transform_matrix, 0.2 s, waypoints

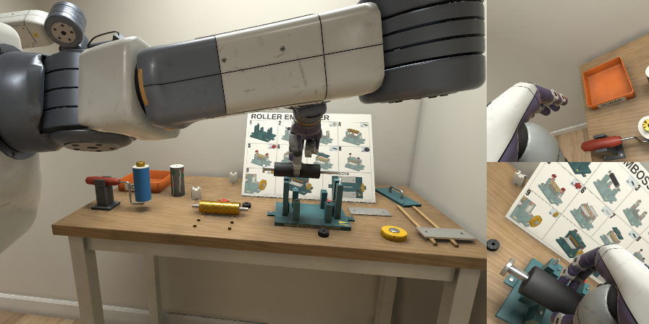R 364 -590 149, 1 0 -100, 95 -30 0, 29, tips 15 24 124, 25 68 125, 7 69 125, -10 43 56, -22 42 51. L 512 -97 276, 0 0 -100, -100 0 0, 96, tips 15 12 123, 21 -106 124, 4 -106 125, -13 -107 122, -28 -104 102. Base. Camera -299 -344 335, 96 -16 -24, -16 -99 1
right matrix: 0.302 0.953 0.006 0.364 0.953 -0.302 0.004 -0.590 0.005 0.004 -1.000 0.149; gripper: 0.029; thumb: 0.015 0.024 0.124; index: 0.025 0.068 0.125; middle: 0.007 0.069 0.125; ring: -0.010 0.043 0.056; little: -0.022 0.042 0.051
left matrix: 0.000 -1.000 0.000 0.512 -1.000 0.000 0.000 -0.097 0.000 0.000 -1.000 0.276; gripper: 0.096; thumb: 0.015 0.012 0.123; index: 0.021 -0.106 0.124; middle: 0.004 -0.106 0.125; ring: -0.013 -0.107 0.122; little: -0.028 -0.104 0.102
base: 0.000 0.000 0.000

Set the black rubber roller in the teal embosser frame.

right matrix: 0.302 0.953 0.004 0.384 0.953 -0.302 -0.001 -0.633 0.000 0.004 -1.000 0.146; gripper: 0.015; thumb: 0.019 0.061 0.109; index: 0.022 0.048 0.118; middle: 0.005 0.051 0.117; little: -0.021 0.042 0.051
